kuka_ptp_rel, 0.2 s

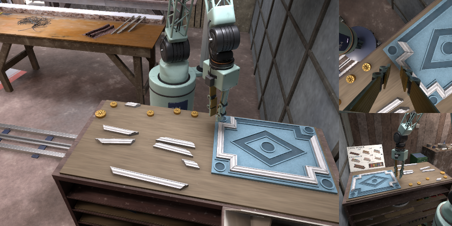R joints -2 13 131 6 36 -109, 535 42 101, 0 6 -100, 96 29 1, 33. Torso joints 24. Base. Camera 1277 -378 786, -74 21 -64, 26 96 1

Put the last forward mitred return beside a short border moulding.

PTP_REL {A1 4.54, A2 -2.15, A3 3.41, A4 0.45, A5 -1.52, A6 0.55}
